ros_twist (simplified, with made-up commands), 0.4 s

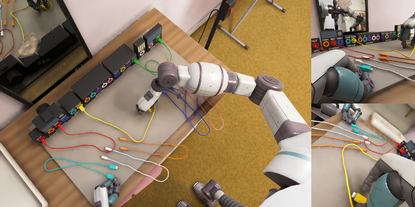R 633 -115 32, 6 1 -100, 14 99 2, 15, tips 21 33 153, 23 83 154, 9 54 93. L 484 238 -6, 14 -57 -81, -94 18 -29, 0, tips 48 -78 127, 30 -52 80, 8 -50 80. Base. Camera 374 84 1095, 22 -22 -95, -70 -71 0

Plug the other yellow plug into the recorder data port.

right_twist: {linear: {x: 0.008, y: -0.002, z: 0.002}, angular: {x: 0.00, y: 0.00, z: 0.00}}
right_gripper: {position: 0.009}
right_thumb: {thumb_x: -0.001, thumb_y: 0.011, thumb_z: -0.001}
right_index: {index_x: 0.000, index_y: -0.008, index_z: 0.000}
right_middle: {middle_x: 0.000, middle_y: 0.000, middle_z: 0.000}
left_twist: {linear: {x: 0.000, y: 0.000, z: 0.000}, angular: {x: 0.00, y: 0.00, z: 0.00}}
left_gripper: {position: 0.000}
left_thumb: {thumb_x: 0.000, thumb_y: 0.000, thumb_z: 0.000}
left_index: {index_x: 0.000, index_y: 0.000, index_z: 0.000}
left_middle: {middle_x: 0.000, middle_y: 0.003, middle_z: 0.001}
cmd_vel: {linear: {x: 0.000, y: 0.000}, angular: {z: 0.000}}
